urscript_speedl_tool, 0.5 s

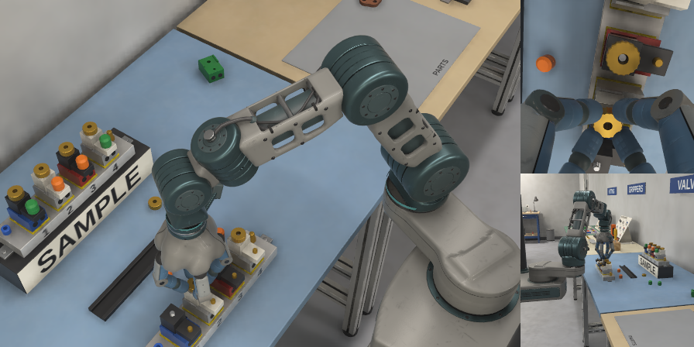R -114 1042 634, 0 100 0, 37 0 -93, 21, tips 0 -19 157, 20 0 158, 0 20 157, -20 0 157. Base. Camera 1149, 0 77 64, 100 0 0

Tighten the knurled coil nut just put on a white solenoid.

speedl(in_tool([0.001, 0.001, 0.000, 0.01, 0.00, 2.25]), a=5)
rq_move(245)
set_thumb([0.000, 0.000, 0.000])
set_index([0.000, 0.000, 0.000])
set_middle([0.000, 0.000, 0.000])
set_ring([0.000, 0.000, 0.000])
set_base([0.000, 0.000, 0.000])
